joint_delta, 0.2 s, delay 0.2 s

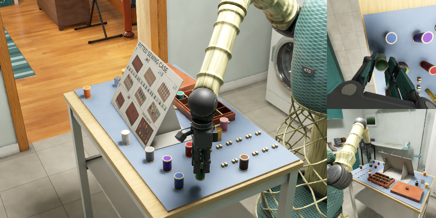R joints 128 -14 21 73 -11 -54 62, 849 115 107, 1 -1 -100, -53 -85 0, 30. Torso joints 606. Base. Camera 1631 1028 1032, -49 -70 -51, -81 59 -3

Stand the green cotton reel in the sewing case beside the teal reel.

R602530487670535567593496
